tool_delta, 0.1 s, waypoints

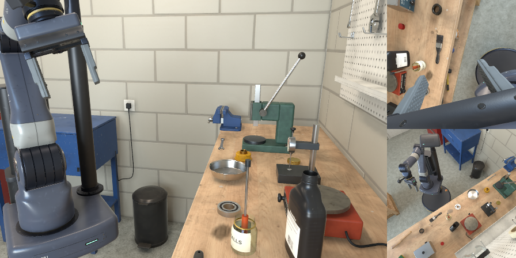R -231 70 563, 34 91 -23, -92 26 -31, 82. Camera 494, 0 27 96, 100 0 0

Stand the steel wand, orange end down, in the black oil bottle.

R509492520501498503469
